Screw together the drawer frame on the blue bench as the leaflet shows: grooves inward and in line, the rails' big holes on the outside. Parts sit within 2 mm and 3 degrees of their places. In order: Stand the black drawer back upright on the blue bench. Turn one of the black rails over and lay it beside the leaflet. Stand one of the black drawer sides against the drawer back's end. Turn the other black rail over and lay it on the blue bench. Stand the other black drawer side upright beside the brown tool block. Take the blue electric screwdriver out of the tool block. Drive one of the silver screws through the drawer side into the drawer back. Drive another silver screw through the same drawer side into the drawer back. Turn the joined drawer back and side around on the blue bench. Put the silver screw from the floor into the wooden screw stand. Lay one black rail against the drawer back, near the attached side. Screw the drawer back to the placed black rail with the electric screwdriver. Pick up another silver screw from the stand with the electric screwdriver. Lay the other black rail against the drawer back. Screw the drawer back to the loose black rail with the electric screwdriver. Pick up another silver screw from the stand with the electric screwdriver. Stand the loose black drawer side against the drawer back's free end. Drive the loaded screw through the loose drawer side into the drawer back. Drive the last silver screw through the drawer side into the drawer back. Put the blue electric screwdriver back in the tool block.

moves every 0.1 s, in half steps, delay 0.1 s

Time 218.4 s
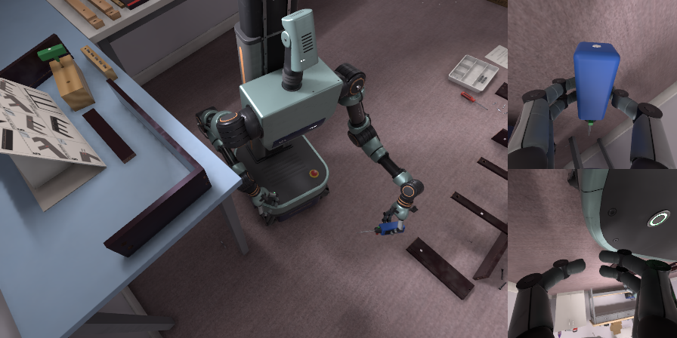C560 R507809371553581475555490583017t500482629i512517631m488517631e439735451 L643823348482588456511457410035t500527645i512475646m488475646e611761441

R476516510506500504500
R480514509
hold
hold
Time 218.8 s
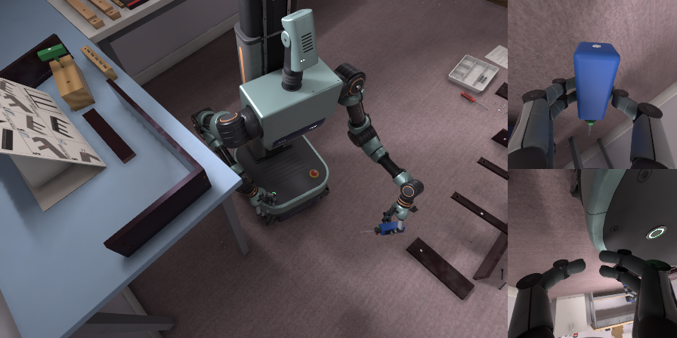C560 R504812372551583477555489582017t500482629i512517631m488517631e434735449 L643823348482588456511457410035t500527645i512475646m488475646e611761441

Lt500461480
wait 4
R499500498
R501500497
hold
R500500500
